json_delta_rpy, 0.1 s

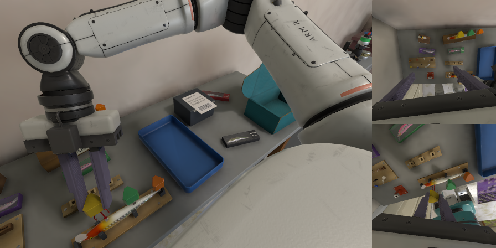R 350 -33 969, -33 25 -91, -60 -80 0, 30. L 515 130 1164, 0 0 -100, 0 -100 0, 128. Base. Camera 130 -57 1297, 53 -51 -68, -69 -72 0

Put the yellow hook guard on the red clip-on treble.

{"right": {"position": {"x": -0.8, "y": -0.7, "z": -2.0}, "rotation": {"roll": -0.2, "pitch": -0.2, "yaw": 0.0}, "grip": 0.00}}
